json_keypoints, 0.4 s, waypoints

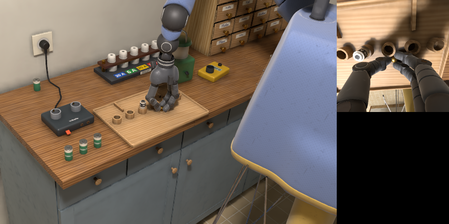R 506 46 888, 0 0 -100, -43 -91 0, 4, tips 0 -15 176, 15 12 178, -15 11 178. Camera -201 1221 1817, 41 -71 -57, -83 -55 9
{"arm": {"points": [505.9, 45.5, 1008.2, 511.1, 56.4, 888.3, 501.1, 35.1, 888.2], "thumb": [0.0, -14.6, 176.3], "index": [15.2, 12.1, 177.8], "middle": [-15.2, 10.7, 177.8]}}

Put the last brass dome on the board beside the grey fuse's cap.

{"arm": {"points": [506.2, 45.9, 1011.7, 510.7, 55.3, 891.7, 502.0, 36.8, 891.7], "thumb": [0.0, -12.0, 175.2], "index": [15.2, 9.1, 176.6], "middle": [-15.2, 9.6, 177.7]}}
